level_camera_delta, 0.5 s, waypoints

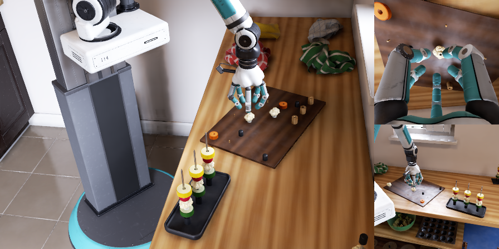R 134 885 1303, 0 100 -1, 98 0 20, 46, tips 0 -31 147, 30 -10 147, 18 26 147, -18 25 147, -30 -10 147. Base. Camera 1797, -5 59 81, 100 8 0

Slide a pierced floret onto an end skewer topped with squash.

R504528508501500501500t500500500i500500500m500500500r500500500l500500500 B500500500
